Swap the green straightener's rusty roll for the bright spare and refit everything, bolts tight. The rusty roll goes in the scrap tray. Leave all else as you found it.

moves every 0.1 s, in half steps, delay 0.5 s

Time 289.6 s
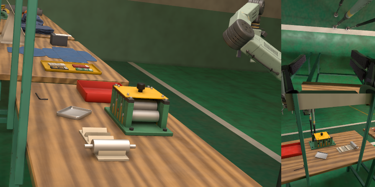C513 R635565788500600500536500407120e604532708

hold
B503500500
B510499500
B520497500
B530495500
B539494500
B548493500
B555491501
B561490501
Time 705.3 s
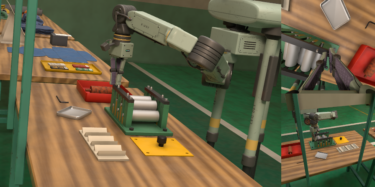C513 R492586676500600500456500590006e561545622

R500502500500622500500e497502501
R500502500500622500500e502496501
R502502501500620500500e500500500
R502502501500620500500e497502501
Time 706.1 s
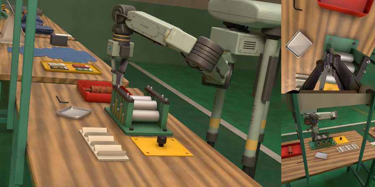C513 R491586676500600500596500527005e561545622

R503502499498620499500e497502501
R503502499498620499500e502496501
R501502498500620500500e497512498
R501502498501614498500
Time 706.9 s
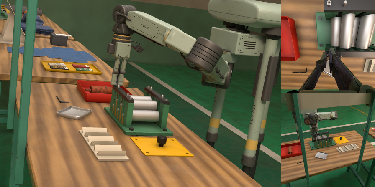C513 R492586677500600500508500400005e560546622

R498500499500382500500e521452508
R500498500502376501500
R500498500500376500500
R498500499500378500500e514464511
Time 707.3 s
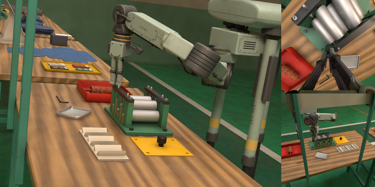C513 R492586677500600500463500407006e559549621

R498500499500378500500e509476508
R498500499500376500500e503498499
R500500500499378502500e499506497
R500500500499378502500e501502498
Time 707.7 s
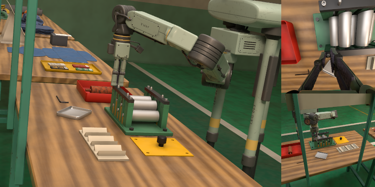C513 R492586677500600500544500410014e563539623

R501500498500378500500e501502498
R501500498500380500500e504496500
R501500498500378500500e501502498
R501500498500376500500e503498499
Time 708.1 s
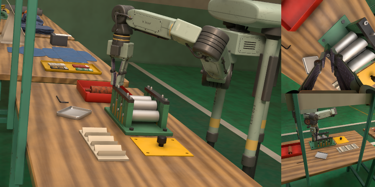C513 R491586677500600500598500478014e564537624

R500500500500378500500e503498499
R500500500500380500500e499506497
R500500500499378502500e503500499
R500500500499376502500e503500499
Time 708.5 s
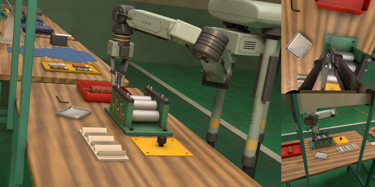C513 R492586676500600500579500562014e564537624

R502500501500374500500e502498501
R502500501500378500500e500498500
R500500500500376500500e499506497
R500500500500378500500e501502498
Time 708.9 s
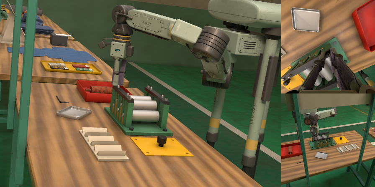C513 R492586676500600500503500600014e564537624

R502500501500378500500e499498502
R502500501500376500500e505488503
R499500502500380500500e503492502
R499500502500386500500
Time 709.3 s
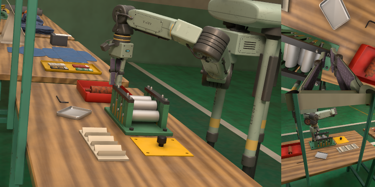C513 R492586676500600500423500564014e564537624

R499500502500426500500
Re503492502
hold
hold
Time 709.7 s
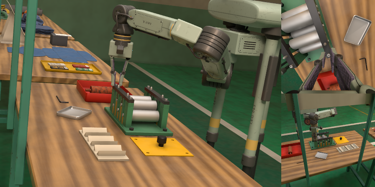C513 R492586676500600500402500480014e565535624

R500500500500548500493
R500500500500598500500
R501500498500620500500
R501500498500618500500e479556485
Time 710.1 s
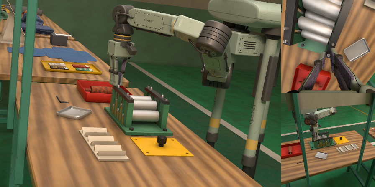C513 R492586677500600500420500440014e566533625

R499500497500618500500e483544490
R498500499500622500500e490520497
R498500499500620500500e498504499
R498500499500620500500e497502501
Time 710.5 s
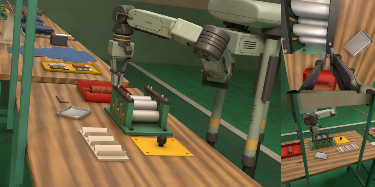C513 R492586677500600500402500482006e563539623

R498500499500618500500e502496501
R500500500500622500500e500500500
R500500500500620500500e502494501
R500500500500620500500e496506500
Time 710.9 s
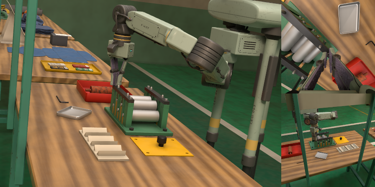C513 R492586676500600500423500564006e561545622

R500500500500620500500e500500500
R500500500500622500500e500500500
R500500500500620500500e502496501
R500500500500622500500e497504501
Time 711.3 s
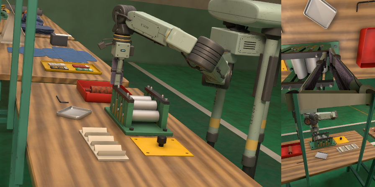C513 R492586676500600500499500600005e561545622

R502500501500620500500e497502501
R502502501498620499497e499496502
R502502501498622499500e497500501
R500502500498622499497e500500500
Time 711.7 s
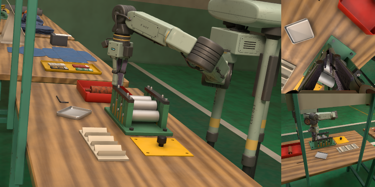C513 R491586676500600500576500565005e561545622

R501502498501620498504e498506499
R503500499501620498507e502496501
R503500499500622500500e500500500
R503500499500622500500e502494501
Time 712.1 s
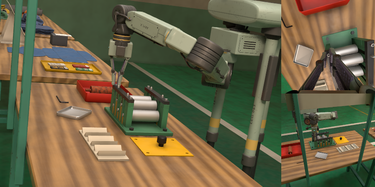C513 R491586677500600500599500484008e560545622

R503502499498622499500
R501502498498616499500e489526496
R501502498500584500500
R501500498500548500510
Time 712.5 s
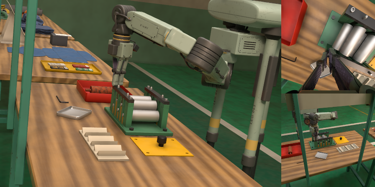C513 R491586677500600500551500414005e560545622

R498500499500522500507
R498502499
hold
hold
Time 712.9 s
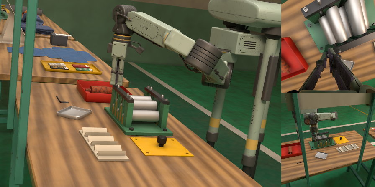C513 R492586677500600500470500405006e559549621

hold
hold
hold
hold
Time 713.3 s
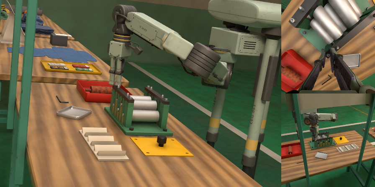C513 R492586677500600500457500410014e558550621

R500500500500502500500
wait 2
R500476500500496500500
R497454501500492500500
R492454505500480500500
R486468508500466500500
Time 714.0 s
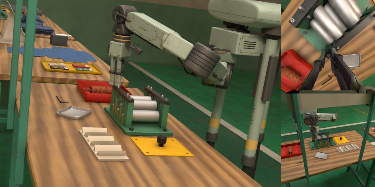C513 R492586677500600500456500410014e558550621

R482484510500452500500
R480492514500446500500
R482496510500456500500
R486500508500464500500
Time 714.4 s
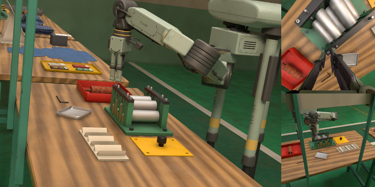C513 R491579677500600500463500407014e558546622

R485502510500456500500
R480502514500444500500
R476502516500436500500
R475504515499432502500
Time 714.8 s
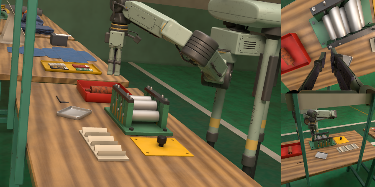C513 R487577679500600500496500400014e555540625

R475506515499432502500e480494514
R475506515500432500500e476500513
R475508515502430501500e477496514
R475508515500430500500e475504511
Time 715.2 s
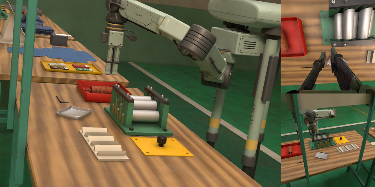C513 R483577682500600500535500406014e553535629

R474508517499430502500e474506512
R472510516499430502500e477500514
R475512515500430500500e475510511
R476512516502430501500e475510511
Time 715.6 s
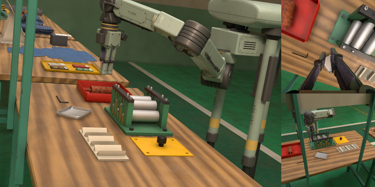C513 R478579685500600500576500435014e549534632

R474514517502430501500
R472514516499430502500e476502516
R475516515500430500500e471514513
R475518515500430500500e476508513
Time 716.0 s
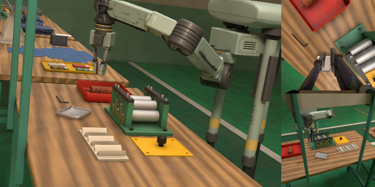C513 R472581689500600500598500480014e543535635

R475518515500430500500e481498517
R475514515499432502500e476514513
R474514517499430502500e474520512
R474516517500428500500e478504517
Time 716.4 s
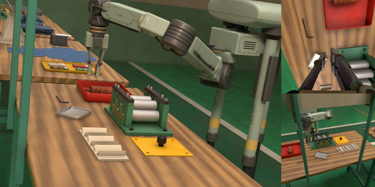C513 R467584692500600500595500530014e538536638

R474518517500428500500
R475516515499430502500
R476516516499432502500e477518514
R474516517501430503500e476522513
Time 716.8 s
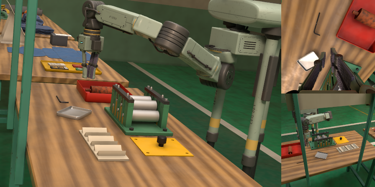C513 R461587695500600500568500573014e532539641

R474516517502430501500e482510515
R475514515500430500500
R475516515500430500500
R475516515500430500500
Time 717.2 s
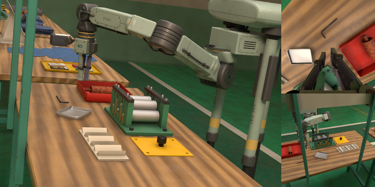C513 R456591699500600499523501597014e528539645

R475516515499432502500
R475516515499430502500e478520517
R474516517500430500500e476528516
R475518515500430500500
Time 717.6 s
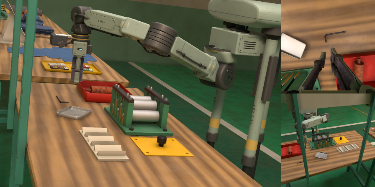C513 R450594702500600500472500596014e523539650

R474516517499430502500
R474516517499430502500
R475516515502430501500
R475516515502430501500
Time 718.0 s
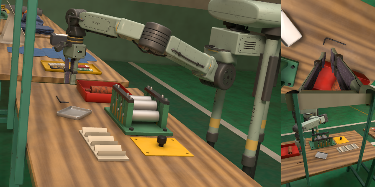C513 R445598705501600500429500571014e519542654

R475516515500430500500
R475516518500432500500
R479514516499442502500
R483510509499456502500
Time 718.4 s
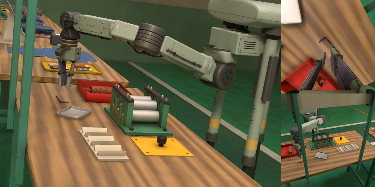C513 R439601709500600500404500526014e515542660

R491504504500476500500
hold
hold
hold
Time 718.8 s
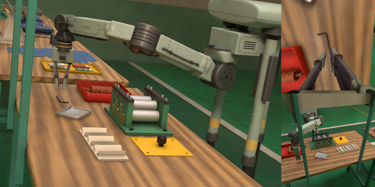C513 R434604712500600500402500479014e512543665

hold
hold
hold
R500520500
R502538501
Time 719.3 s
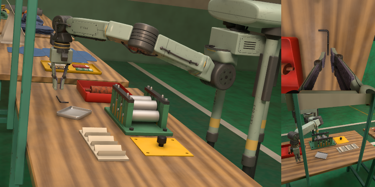C513 R433605713500600500405500469014e511543667

R500542500
R500534500
R500526500
R499520502
R499512502
R500508500500500500493
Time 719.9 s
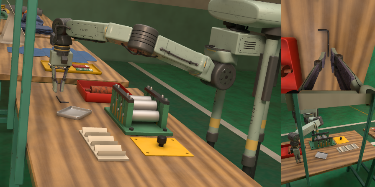C513 R433610713500600500405500469014e510546666

R500508500500500500493
R500508500500500500493
R498506499500500500489
R498506499
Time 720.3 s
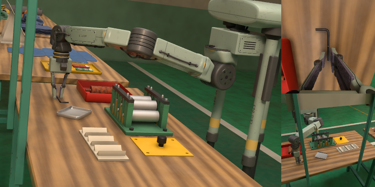C513 R433614713500600500405500469014e510547666

hold
hold
hold
hold
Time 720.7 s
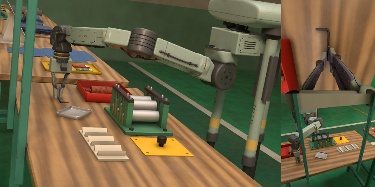C513 R433615713500600500405500469006e510548666

hold
R499480497
R503456495
R512442488
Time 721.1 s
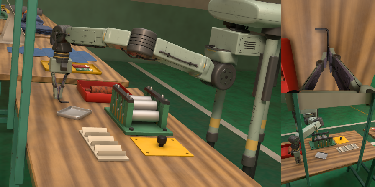C513 R433615713500600500405500469005e510548666

R519450479
R523462474
R525472473
R538470460e533484457
R550462444e544494438
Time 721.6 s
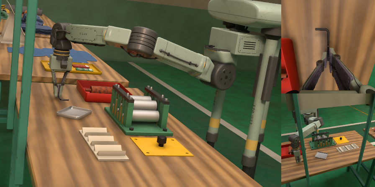C513 R434609712500600500405500469005e512544665

R563452430e556490429
R567448426e566484432
R571446424e569494432
R572446422e568500436
